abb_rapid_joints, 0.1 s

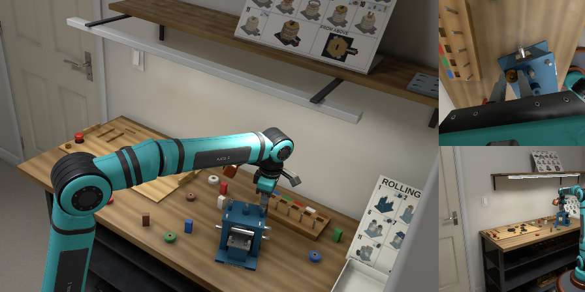R joints 22 6 90 0 84 -131, 676 -248 166, 0 0 -100, -95 -32 0, 24. Base. Camera -253 -735 1014, 68 51 -53, 64 -77 9
MoveAbsJ [22.0,6.2,89.9,0.2,83.6,-130.7], vmax, fine, tool0;
g_MoveTo 24.2;
Set_base [0.0,0.0,0.0];

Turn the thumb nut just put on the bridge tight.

MoveAbsJ [22.0,6.3,89.9,0.1,83.6,-95.2], vmax, fine, tool0;
g_MoveTo 16.1;
Set_base [0.0,-0.1,0.0];
